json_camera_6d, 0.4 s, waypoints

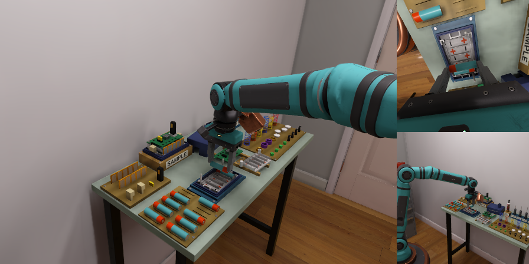R 70 98 920, -6 90 44, -79 -31 53, 63. Camera 1348, 6 -89 -45
{"arm": {"position": [0.070, 0.098, 0.920], "rotation": [-0.611, 0.316, -0.726, -0.789, -0.315, 0.527], "gripper": 0.063}}

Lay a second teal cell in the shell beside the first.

{"arm": {"position": [0.079, 0.118, 0.940], "rotation": [-0.610, 0.321, -0.724, -0.790, -0.313, 0.527], "gripper": 0.060}}
